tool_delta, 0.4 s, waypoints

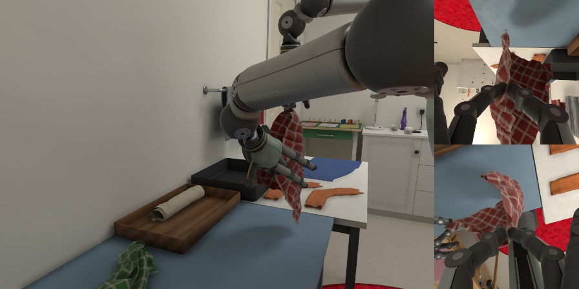R 213 61 910, 0 100 1, 63 -1 78, 0, tips 0 -9 145, 23 87 142, 0 8 146, -23 87 142. L 149 212 746, 45 62 64, -82 0 57, 0, tips 0 9 146, 23 -78 145, 0 -6 148, -23 -89 140. Camera 448, 0 19 98, 100 0 0

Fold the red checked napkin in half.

R484512510500500534500t500512495i500503498m500483492r500503498 L490486489497513497501t500487494i500500500m500522488r500498499
